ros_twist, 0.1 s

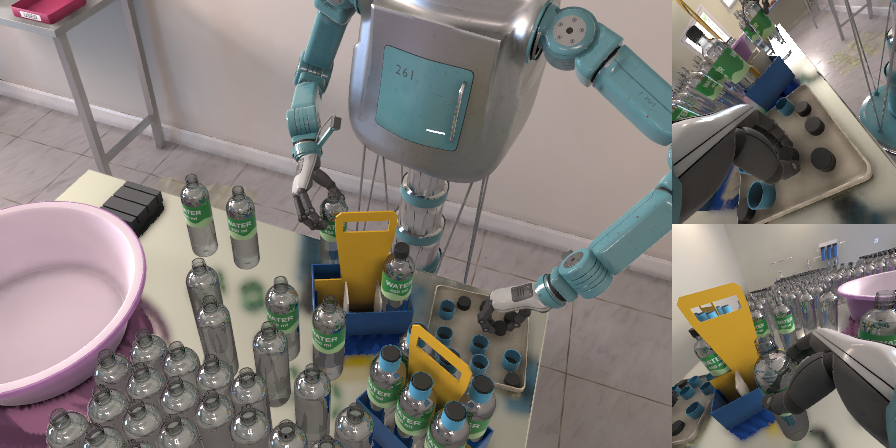R 365 -66 150, 11 81 -57, 99 -14 -1, 51, tips 16 14 124, 21 80 125, 4 80 125. L 347 328 30, 0 0 -100, -42 91 0, 20, tips 15 -29 124, 21 -63 125, 4 -64 125. Base. Camera 1123 385 1003, -61 -36 -71, -52 85 2

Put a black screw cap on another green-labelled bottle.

right_twist: {linear: {x: 0.000, y: 0.000, z: 0.000}, angular: {x: 0.00, y: 0.00, z: 0.00}}
right_gripper: {position: 0.036}
right_thumb: {thumb_x: 0.000, thumb_y: 0.000, thumb_z: 0.000}
right_index: {index_x: 0.000, index_y: 0.000, index_z: 0.000}
right_middle: {middle_x: 0.000, middle_y: 0.000, middle_z: 0.000}
left_twist: {linear: {x: -0.006, y: -0.063, z: 0.154}, angular: {x: 0.03, y: 0.07, z: 0.17}}
left_gripper: {position: 0.005}
left_thumb: {thumb_x: 0.000, thumb_y: 0.000, thumb_z: 0.000}
left_index: {index_x: 0.000, index_y: 0.000, index_z: 0.000}
left_middle: {middle_x: 0.000, middle_y: 0.000, middle_z: 0.000}
cmd_vel: {linear: {x: 0.000, y: 0.000}, angular: {z: 0.00}}
